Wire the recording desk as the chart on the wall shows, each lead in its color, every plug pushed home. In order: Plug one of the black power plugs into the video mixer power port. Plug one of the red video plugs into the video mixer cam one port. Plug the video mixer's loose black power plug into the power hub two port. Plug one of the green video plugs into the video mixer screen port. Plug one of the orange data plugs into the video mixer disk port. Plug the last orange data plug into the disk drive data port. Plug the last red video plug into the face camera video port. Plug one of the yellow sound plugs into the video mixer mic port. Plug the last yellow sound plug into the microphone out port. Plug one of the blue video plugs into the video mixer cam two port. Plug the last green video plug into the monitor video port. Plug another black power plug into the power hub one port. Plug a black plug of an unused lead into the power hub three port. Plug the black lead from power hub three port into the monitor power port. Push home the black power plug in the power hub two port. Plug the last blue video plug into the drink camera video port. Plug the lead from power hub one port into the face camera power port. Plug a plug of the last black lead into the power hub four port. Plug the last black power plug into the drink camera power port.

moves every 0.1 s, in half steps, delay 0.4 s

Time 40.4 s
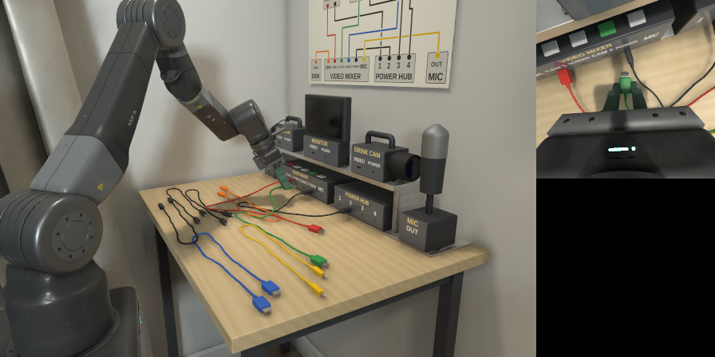C516 R511583523543589512528499404020e444477454

R514512512502498499500
R507504502
R504500499
hold
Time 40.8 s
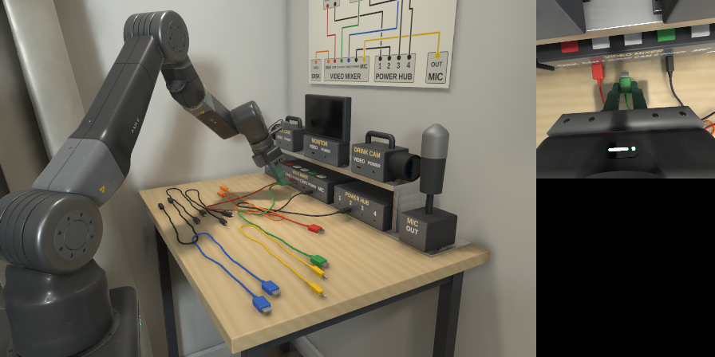C516 R510585538540589520545499410020e445484461

hold
hold
R503498500501500502500
R507498502500500503500
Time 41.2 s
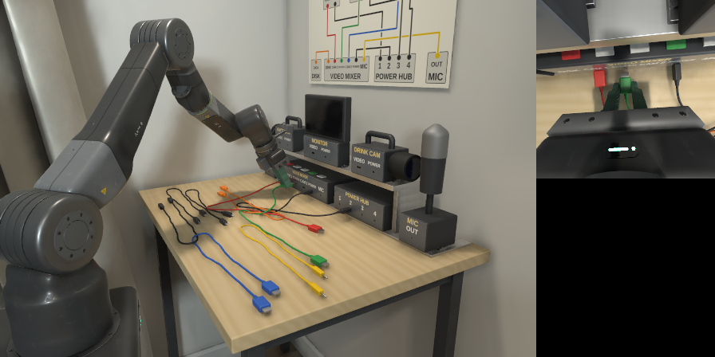C516 R512587540541589520545500411020e446487462

R510498503
R511498504
R515498506502500499500
R519500508
R523502510502500496500
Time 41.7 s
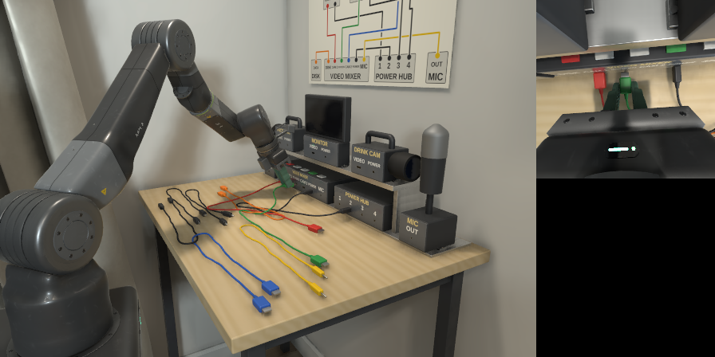C516 R513587541540590520545500411020e447487463

R524504511502500493500
R520504509
R517504509505500496500
R508500504503500498500
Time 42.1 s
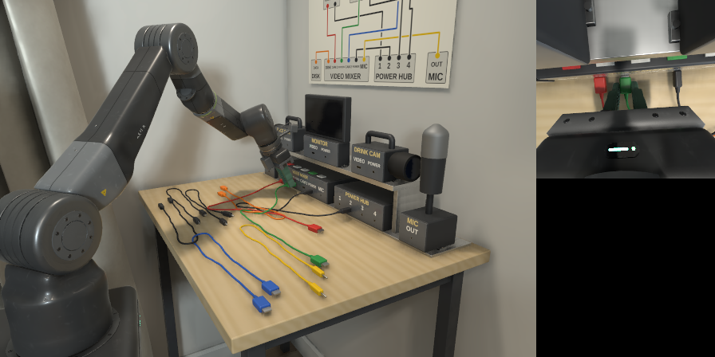C516 R515587542539590520546500411020e449489464

R499498498503500500500
R498498497501500502500
hold
hold
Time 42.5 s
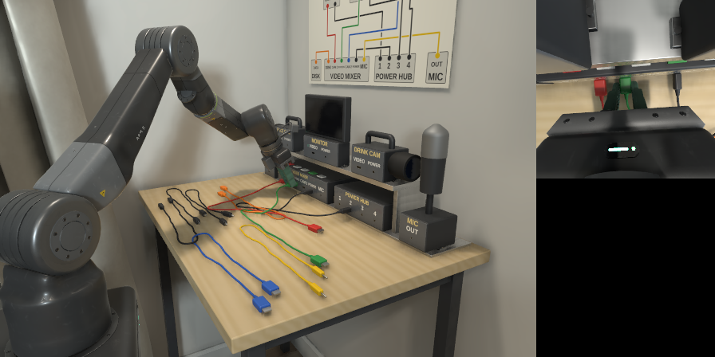C516 R516588542540589520546499411020e449490464

R500498497500500500511
hold
hold
hold
R498494497
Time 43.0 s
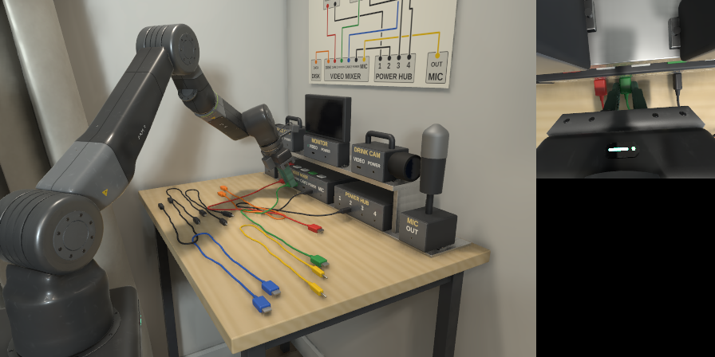C516 R516588542539590520546500411020e449489464

R488480492
R476464489
R463456489502492499500
R454462490500480500500
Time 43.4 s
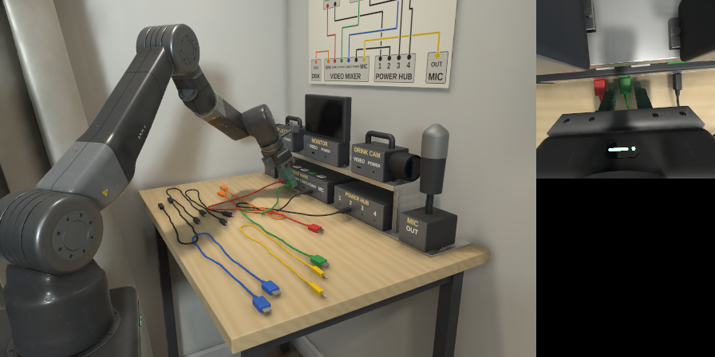C516 R516588542539590520546500411031e449489464

R449474497500464500500
R444488503500448500500
R437492507500438500500
R432492508500434500500
